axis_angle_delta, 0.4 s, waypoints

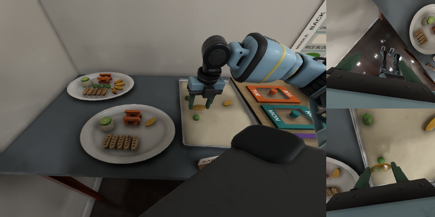R 412 -351 80, 1 0 -100, -48 -88 0, 58. L 374 256 310, -1 0 -100, 0 -100 0, 110. Base. Head -32 45. Camera 187 -43 422, 60 -37 -71, -53 -85 0

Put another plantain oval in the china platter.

right position: 3.9 15.8 -1.1; rotation: 0.01 -0.01 1.00 6.9; gripper: 5.6
left position: 0.0 0.0 0.1; rotation: -0.44 -0.90 0.04 0.1
head: 0.1 0.1
